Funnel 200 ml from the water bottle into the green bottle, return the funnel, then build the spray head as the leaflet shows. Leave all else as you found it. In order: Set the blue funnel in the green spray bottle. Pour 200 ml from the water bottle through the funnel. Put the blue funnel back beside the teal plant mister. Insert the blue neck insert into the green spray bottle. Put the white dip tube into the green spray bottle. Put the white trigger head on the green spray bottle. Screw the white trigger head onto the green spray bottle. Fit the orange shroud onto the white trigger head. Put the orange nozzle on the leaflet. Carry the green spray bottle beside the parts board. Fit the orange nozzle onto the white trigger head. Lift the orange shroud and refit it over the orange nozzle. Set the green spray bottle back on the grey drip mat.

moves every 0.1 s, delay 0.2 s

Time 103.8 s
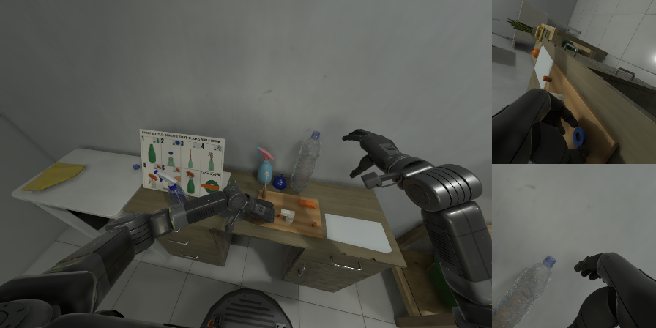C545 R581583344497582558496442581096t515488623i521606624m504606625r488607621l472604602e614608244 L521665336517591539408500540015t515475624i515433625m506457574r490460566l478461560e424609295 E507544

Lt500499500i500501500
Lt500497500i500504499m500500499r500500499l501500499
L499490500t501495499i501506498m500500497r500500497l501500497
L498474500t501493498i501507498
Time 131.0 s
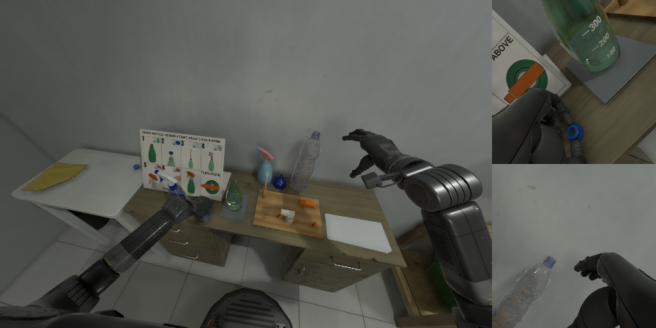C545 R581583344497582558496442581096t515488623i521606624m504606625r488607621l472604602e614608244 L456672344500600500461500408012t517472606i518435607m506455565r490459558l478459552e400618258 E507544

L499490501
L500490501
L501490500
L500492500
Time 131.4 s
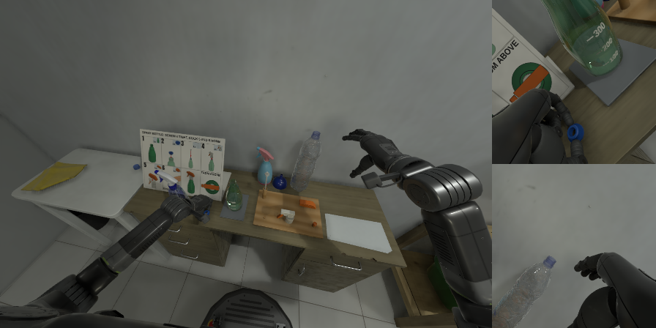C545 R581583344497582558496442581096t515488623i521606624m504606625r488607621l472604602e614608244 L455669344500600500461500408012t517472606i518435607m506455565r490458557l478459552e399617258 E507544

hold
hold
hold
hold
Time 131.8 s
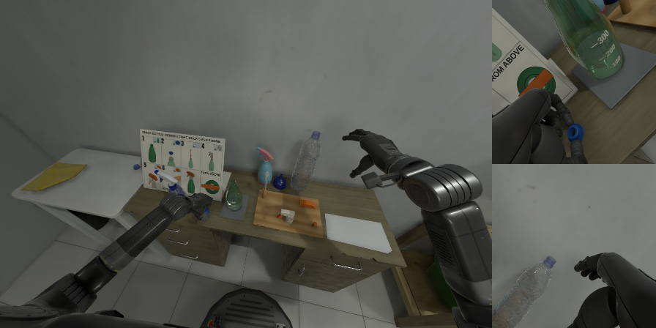C545 R581583344497582558496442581096t515488623i521606624m504606625r488607621l472604602e614608244 L455667344500600500461500408012t517472606i518435607m506455565r490458557l478459552e399617259 E507544

Ri499500500m500491500r500496501
Ri497500500m500465493r500475500l501488505
Ri495500500m501445471r501442480l505457504
Ri495500500m502452454r502441454l507438480
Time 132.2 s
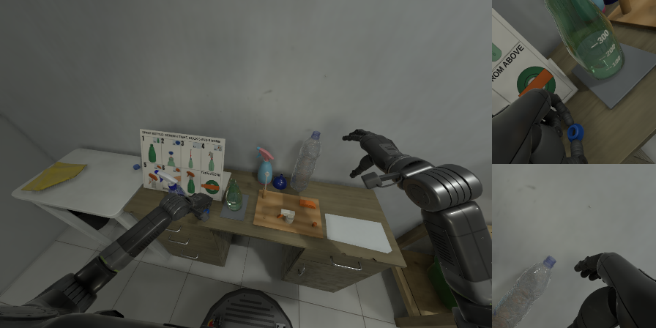C545 R581583344497582558496442581096t515488623i520606624m504592625r488598622l472601604e614608244 L455667344500600500461500408012t517472606i518435607m506455565r490458557l478459552e399617259 E507544

Ri497500500r502465449l505451456
Rm501495481r501491467l502480458
Rm501499492l501499477
Rr500501497l500501493
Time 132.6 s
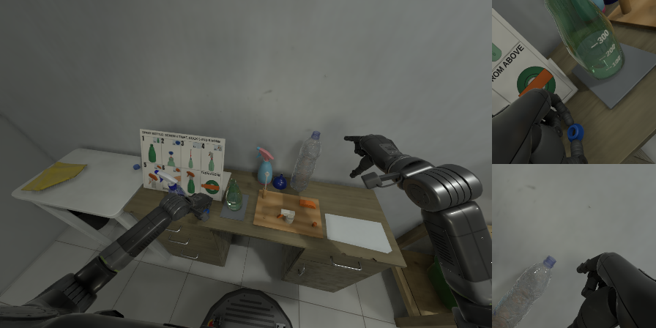C545 R581583344497582558496442581072t515488623i515606624m506545579r490540570l478537568e614608244 L455667344500600500461500408012t517472606i518435607m506455565r490458557l478459552e399617259 E507544

R495500501500499501500t500503501i500496501r500501498l501501497 L500495500
R482502505501495505500t500509502i500491502m500499499r500500499 L501482500500500499500
R467505510502492510500t500511501i500489501 L502467500499499498500
R456508514502489514500t500512500i500487500 L505456499497497495500
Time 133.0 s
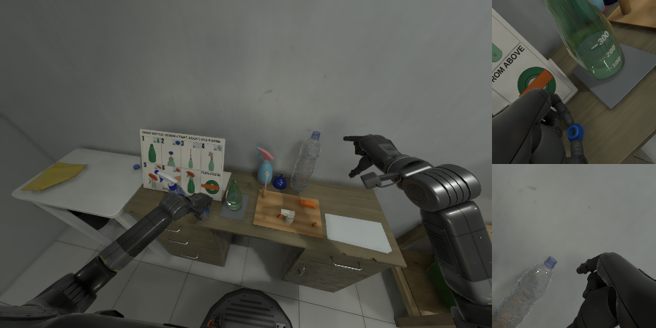C545 R580583344495581558495442581069t515489624i515603624m506544575r490541566l479539560e614608244 L455666344500600500461500408012t517472606i518435607m506455565r490458557l478459552e399617259 E507544

R449509516502487516500t500510500i500488500 L509452498494495492500t499499499
R447509516502486517500t500511500i500487500 L514452497491493488500
R446510516503486517500t500513500i500487500 L518454496489491485500
R447510516503486517500t500511500i500495500 L520458495487490483500
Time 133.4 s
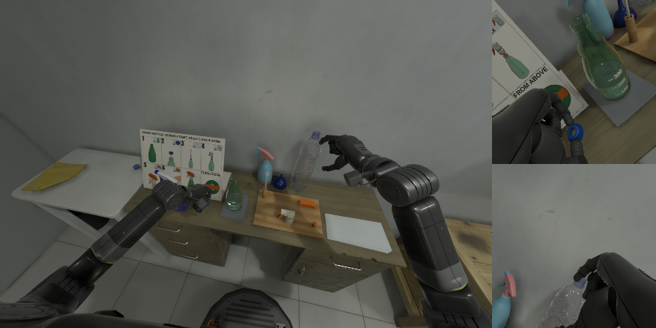C545 R558587351467575557494438579043t515506625i515584625m506543574r490540566l479539560e603616251 L459646342511599493467497406012t517472606i518435607m506455565r490458557l478459552e397614264 E507544

R446510516503486517500t500508500i500495500 L520461496487490483500t500498499r500499500
R446510517502486517500t500501500i500496500m500500499r500500499l500500499 L520465499487490482500
R447510517502486516500t500498500i500499500m500501500r500501500 L519468501487489482500
R449510516503487516500t500499500i499500500m500501500r500501500e478503516 L518472505487489482500
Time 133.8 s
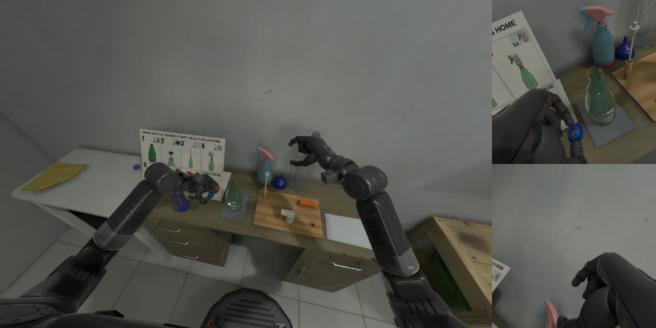C545 R535591357440563550494434575028t515517625i515576625m506543574r490540566l479539560e593620256 L469630340536591480479487403012t517472606i518435607m506455565r490458557l478459552e402615269 E507544

R453509514503488515500t500506499i500495499m500500499e481501516 L517475507487489483500
R460508512502490513500t500503500i500499500m500499500r500499500 L517478510487490482500
R468506510502492510500 L515481513488490482500
R475505508501493508500t500499500m500500501 L515484515488489482500
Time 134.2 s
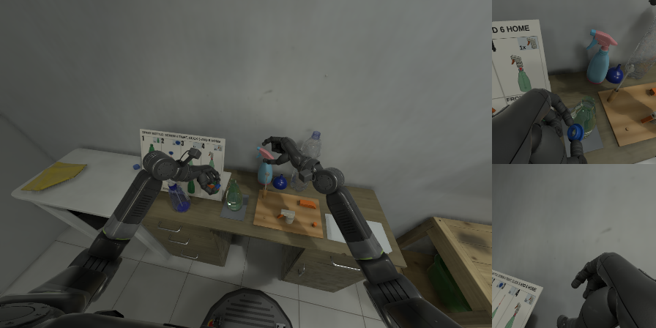C545 R515594363421547539495431572024t515519624i515573625m506544573r490541566l479539559e585620263 L477619343561575472489473404012t517472606i518435607m506455565r490457557l478459552e409617275 E507544

R482503505501495506500i500501500l500500501 L515485516488489483500
R491500502 L515486516488489483500
L515486516488489483500
L515486515488489482500
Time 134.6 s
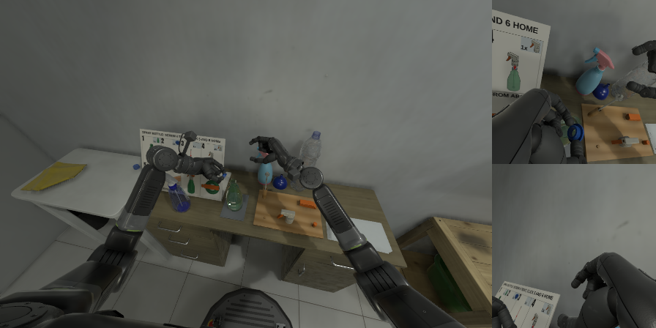C545 R506596365415539534496430571026t515518624i515575625m506543574r490540566l478539560e582619266 L483612350581552472494459409012t517472606i518435607m506455565r490457557l478459552e417619278 E507544

L515486515488489482500
L515487515488489483500
L515486514488489483500
L515487514488489483500
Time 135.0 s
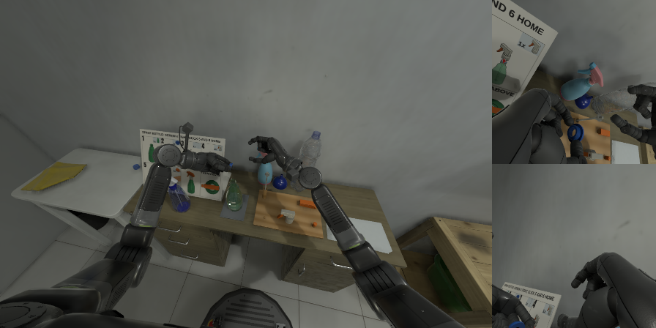C545 R506596365415539534496430571026t515518624i515575625m506543574r490540566l478539560e581619267 L490606357594525478496445417012t517472606i518435607m506455565r490457557l478459552e425621280 E507544

L515488513489490484500
L513489511491492487500e511501501
L510490508493493489500e503500501
R500499499 L508492506494494491500e502500501
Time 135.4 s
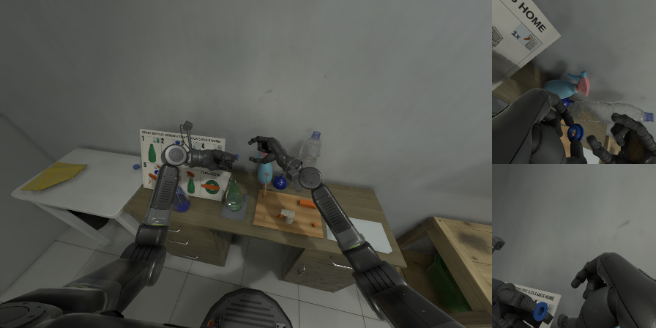C545 R506596365415540534496430571026t515518624i515575625m506543574r490540566l478539560e581619266 L495601362599503488493435425011t517472606i518435607m506455565r490457557l478459552e432622280 E507544

L506494504495496494500e505501500
L503496502498498497500
L501498500
hold
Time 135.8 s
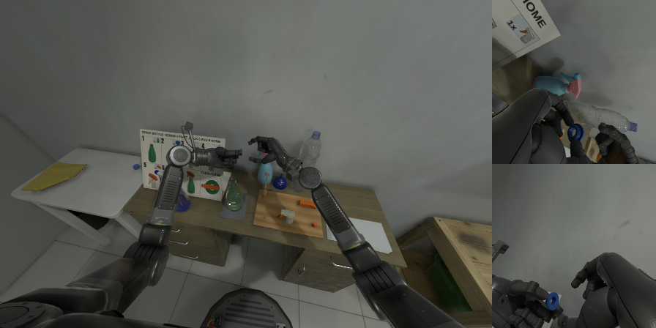C545 R506596365415540534496430571026t515518624i515575625m506543574r490540566l478539560e581619267 L498598365600492496491430430011t517472606i518435607m506455565r490457557l478459552e434622281 E507544

hold
hold
hold
L500499498
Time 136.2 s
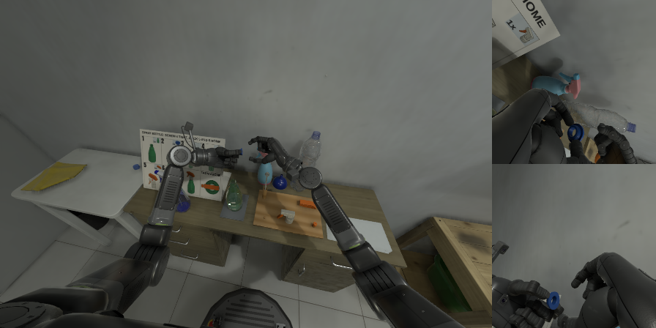C545 R506596365415539534496430571026t515518624i515575625m506543574r490540566l478539560e581619267 L498598365600491496491430429011t517472606i518435607m506455565r490457557l478459552e434622281 E507544

R501499498
hold
hold
hold
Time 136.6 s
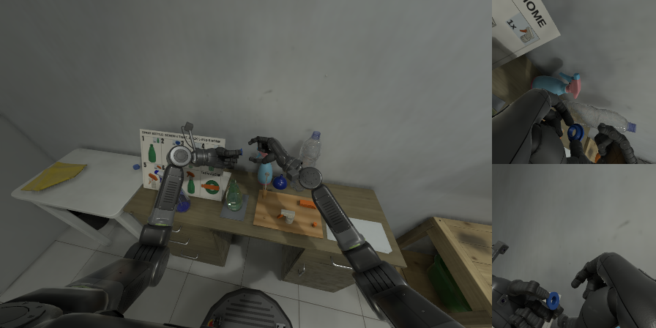C545 R506596365415540534496430571026t515518624i515575625m506543574r490540566l478539560e582620266 L498598365600491496491430429011t517472606i518435607m506455565r490457557l478459552e434623280 E507544

R495500501500496499500t500504500i500497500
R491500502499493498500m500500499r500501500l500500499
R488500502499492498500t501508499i501493499m500500497r500501498l501500498
R488500501499494498500t500501500i500499500m499500500r500501500l501500500
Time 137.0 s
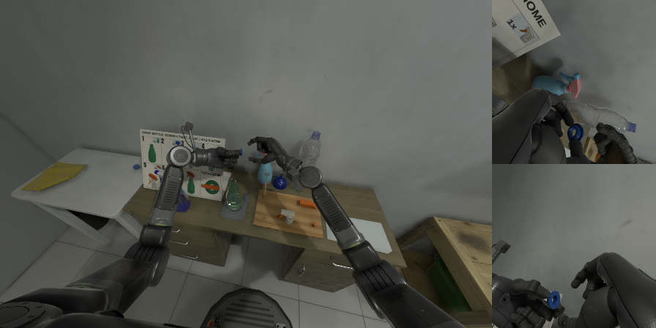C545 R505596365414541530491430571022t515521624i515573625m506543574r490540566l478539560e581618269 L498598365600492496491430429011t517472606i518435607m506455565r490457557l478459552e434623281 E507544

R489500500500496498500t500504499i500496499m500500501r500500499l501500500
R490499499500497499500t499498501i499502501r500500501l500500501
R492500499t500503500i500497500l500499500
R494500499t500498501i500501501
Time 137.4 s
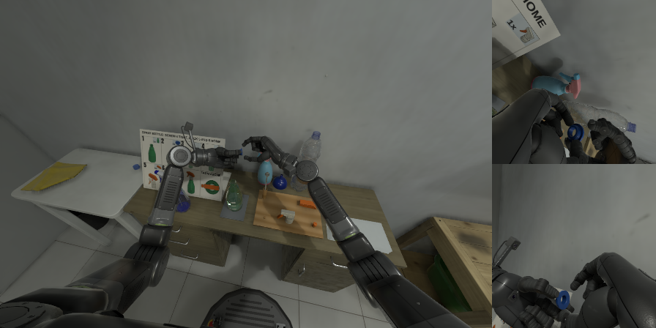C545 R500597366413543523485431571017t515524624i515570625m506543574r490540565l479539559e579617272 L498598365600491496491430429011t517472606i518435607m506455565r490457557l478459552e434623280 E507544

Rt500498500
hold
hold
Rl500501500
